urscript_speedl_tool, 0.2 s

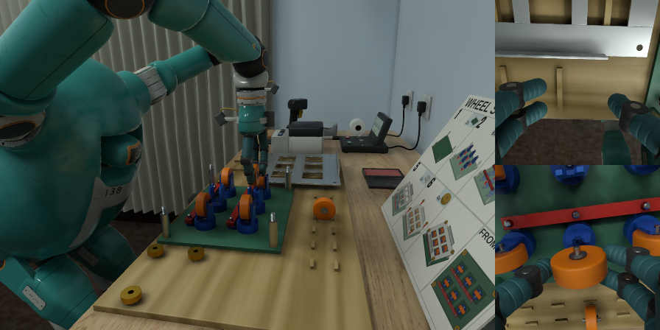R 7 217 665, 0 100 0, 29 0 96, 38, tips 0 -29 145, 12 30 147, -12 24 146. L 8 177 963, 1 100 -1, -24 -1 -97, 53, tips 0 36 146, 12 -35 147, -12 -35 147. Base. Camera 1083, -1 29 96, 100 4 0

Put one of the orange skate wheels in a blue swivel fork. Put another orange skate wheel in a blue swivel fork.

speedl(in_tool([-0.001, -0.001, 0.039, 0.00, 0.00, 0.08]), a=5) # right
rq_move(207) # right
set_thumb([0.000, 0.000, 0.000]) # right
set_index([0.000, 0.000, 0.000]) # right
set_middle([0.000, 0.000, 0.000]) # right
speedl(in_tool([0.000, 0.000, 0.000, 0.00, 0.00, 0.00]), a=5) # left
rq_move(146) # left
set_thumb([0.000, 0.000, 0.000]) # left
set_index([0.000, 0.000, 0.000]) # left
set_middle([0.000, 0.000, 0.000]) # left
set_base([0.000, 0.000, 0.00])
